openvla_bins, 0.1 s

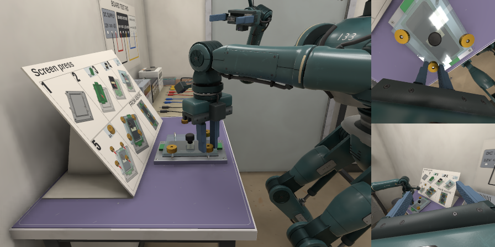R 135 -353 763, -78 33 -54, -63 -38 68, 110. L 55 52 551, 5 93 37, 84 -24 49, 25. Base. Camera 304, -4 -93 -37

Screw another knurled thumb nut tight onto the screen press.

128 128 128 128 128 128 255 128 128 128 130 170 145 43 128 128 128
